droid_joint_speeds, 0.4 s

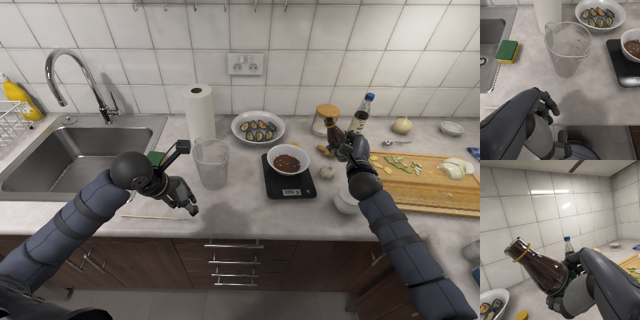R joints 37 16 -38 76 -23 -30 108, 756 -96 159, 68 55 -49, 73 -55 40, 42, tips 17 18 124, 21 73 125, 4 77 126, -13 81 122, -27 84 110. L joints 2 45 -4 132 47 -94 85, 410 241 123, -6 -59 -81, -71 -54 44, 16, tips 17 -24 107, 17 -67 108, 6 -43 74, -10 -40 66, -21 -39 60. Torso joints 831. Base. Head 18 45. Camera 128 26 635, 67 22 -71, 32 -95 0

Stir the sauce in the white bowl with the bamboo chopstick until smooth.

[-0.15, -0.19, 0.30, 0.06, -0.07, 0.00, 0.41, 0.71, 0.000, 0.000, 0.000, 0.000, 0.000, 0.000, 0.000, 0.000, 0.000, 0.000, 0.000, 0.000, 0.000, 0.000, 0.000, -0.80, 0.27, 0.67, 0.06, 0.00, 0.41, -0.79, 0.89, 0.000, 0.004, -0.002, 0.003, 0.011, -0.003, 0.000, 0.000, 0.000, 0.001, 0.000, -0.003, -0.001, 0.000, -0.002, 0.001, 0.000, 0.000, 0.000, 0.00, 0.00]
